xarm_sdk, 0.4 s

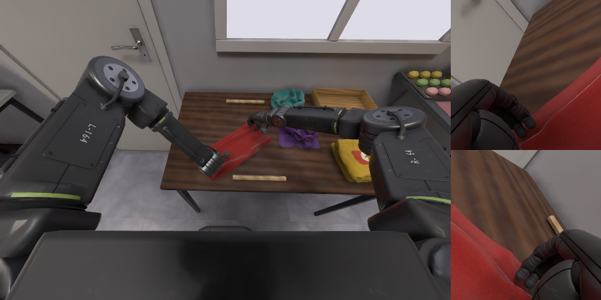R 623 -137 781, 11 9 -99, 78 61 14, 21, tips 13 21 104, 18 55 105, 3 55 105, -10 56 102, -23 57 92. L 442 108 782, 12 8 -99, -80 -58 -14, 23, tips 13 -20 104, 18 -56 105, 3 -55 105, -11 -56 102, -23 -57 92. Base. Head 0 58. Camera 123 -1 1363, 53 0 -85, 0 -100 0
right.set_servo_cartesian([623.4, -137.2, 781.5, 172.1, -0.1, 128.1])
right.set_gripper_position(224)
right.move_thumb(12.7, 21.2, 104.4)
right.move_index(17.6, 54.9, 105.4)
right.move_middle(3.5, 55.1, 105.4)
right.move_ring(-10.3, 55.5, 102.1)
right.move_little(-23.0, 57.0, 91.7)
left.set_servo_cartesian([441.9, 108.2, 782.2, -171.8, -0.1, -54.4])
left.set_gripper_position(241)
left.move_thumb(12.6, -20.3, 104.3)
left.move_index(17.5, -56.4, 105.2)
left.move_middle(3.4, -55.1, 105.1)
left.move_ring(-10.8, -55.6, 102.1)
left.move_little(-23.5, -56.9, 91.7)
base.move(0.0, 0.0, 0.0)
head.move(0.1, 57.9)

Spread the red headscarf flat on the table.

right.set_servo_cartesian([623.1, -136.9, 782.5, 171.9, -0.2, 128.1])
right.set_gripper_position(84)
right.move_thumb(12.8, 27.4, 104.4)
right.move_index(17.6, 46.9, 105.4)
right.move_middle(3.5, 47.1, 105.5)
right.move_ring(-10.3, 47.5, 102.1)
right.move_little(-23.0, 48.9, 91.7)
left.set_servo_cartesian([442.1, 108.6, 782.6, -171.6, 0.0, -54.3])
left.set_gripper_position(104)
left.move_thumb(12.6, -26.5, 104.3)
left.move_index(17.5, -49.0, 105.2)
left.move_middle(3.4, -47.1, 105.1)
left.move_ring(-10.8, -47.6, 102.2)
left.move_little(-23.5, -48.8, 91.7)
base.move(0.1, 0.1, 0.0)
head.move(0.2, 57.8)
